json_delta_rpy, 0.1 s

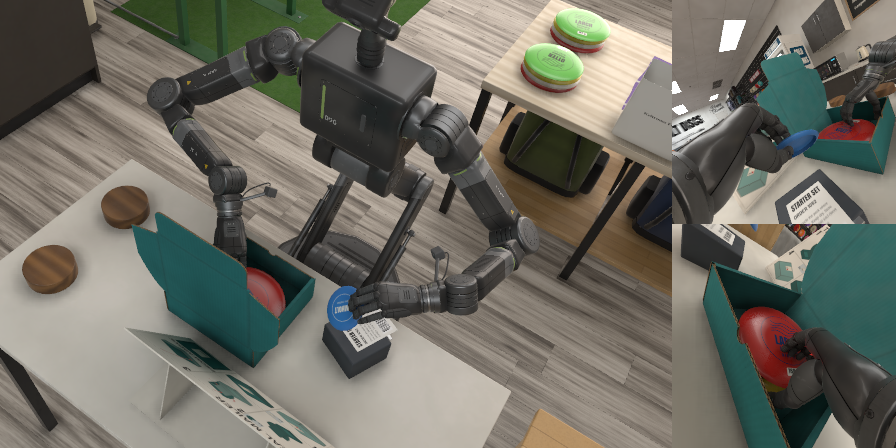R 437 -48 47, 13 12 -98, 73 66 18, 71, tips 15 4 124, 21 89 126, 4 89 125, -13 90 121, -28 91 108. L 427 277 186, 33 -60 -73, -57 49 -66, 6, tips 16 -38 122, 22 -60 125, 4 -59 124, -12 -55 121, -27 -58 109. Base. Camera 1132 542 1378, -56 -28 -78, -55 83 10

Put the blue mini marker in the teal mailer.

{"right": {"position": {"x": -1.6, "y": -1.8, "z": 0.1}}, "left": {"grip": 0.00}}
